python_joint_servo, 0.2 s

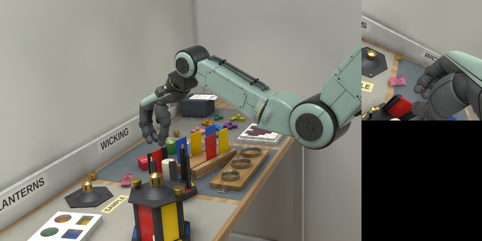R joints -14 32 82 -4 -73 6, 773 181 147, 7 2 -100, 99 14 7, 16, tips 19 39 148, 31 74 150, 8 73 150, -14 48 77. Torso joints 694. Base. Camera -261 787 562, 79 -53 -29, -57 -82 -8
arm.servo_j([-0.245, 0.559, 1.427, -0.064, -1.268, 0.105])
arm.gripper.move(0.016)
arm.move_thumb(0.019, 0.039, 0.148)
arm.move_index(0.031, 0.074, 0.150)
arm.move_middle(0.008, 0.073, 0.150)
arm.move_ring(-0.014, 0.048, 0.077)
torso.move(0.694)
base.move(0.000, 0.000, 0.000)

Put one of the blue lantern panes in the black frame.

arm.servo_j([-0.176, 0.598, 1.400, 0.000, -1.287, 0.013])
arm.move_middle(0.008, 0.074, 0.150)
arm.move_ring(-0.014, 0.049, 0.079)
